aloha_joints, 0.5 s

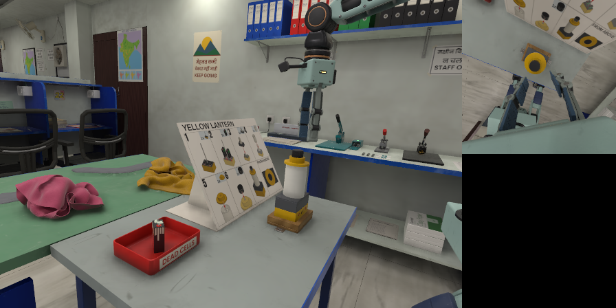R joints -51 11 -59 100 9 73 137, 451 -9 260, 1 -1 -100, 54 -84 1, 57. Torso joints 280. Base. Camera 317 721 337, 44 -88 -21, -89 -46 6
[-0.884, 0.194, -1.023, 1.754, 0.165, 1.280, 2.395, 0.42, 0.280, 0.000, 0.000, 0.000]

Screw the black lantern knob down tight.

[-0.924, 0.003, -1.049, 1.754, -0.008, 1.384, 2.448, 0.67, 0.280, 0.000, 0.000, 0.000]
